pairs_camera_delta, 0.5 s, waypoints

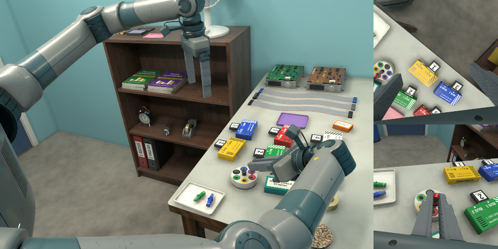R 200 119 887, -48 17 86, 77 -40 50, 11. L 40 -126 996, 12 86 50, -33 -44 83, 128. Camera 652, -12 -86 -50

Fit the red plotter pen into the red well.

R: position x=+2 y=+13 z=+7 rotation rx=-0.6 ry=+0.2 rz=-1.2 grip=-11 | L: position x=+0 y=+0 z=+0 rotation rx=+0.0 ry=+0.0 rz=-0.1
